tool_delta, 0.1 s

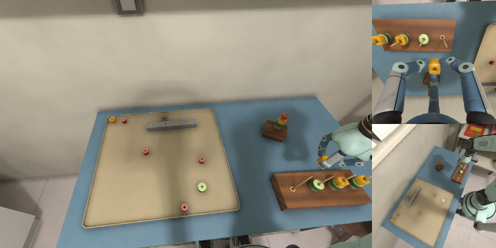R 418 457 222, -1 100 1, -90 -1 44, 25, tips 0 -20 146, 18 10 147, -18 11 146. Base. Camera 1469, 0 79 62, 100 0 0

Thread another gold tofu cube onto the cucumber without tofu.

R498468496501500501485t500503499i496497498m503498499 B500500500
